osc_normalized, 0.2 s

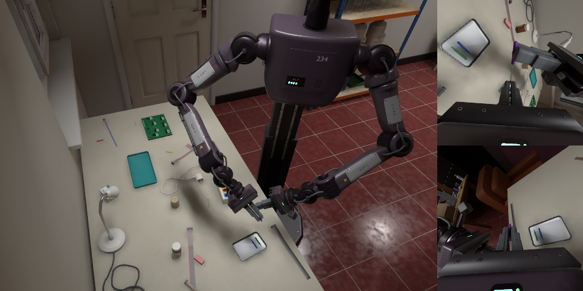R 436 -95 187, 33 73 -60, 42 -68 -60, 5. L 368 -94 160, 1 -81 -59, -15 -59 80, 2. Base. Camera 1090 -191 1178, -71 -8 -70, -14 99 4

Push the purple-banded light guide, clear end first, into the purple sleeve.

[0.000, 0.000, 0.000, 0.000, 0.000, 0.000, 1.00, 0.012, 0.007, 0.003, 0.000, 0.000, 0.000, 1.00, 0.000, 0.000, 0.000]
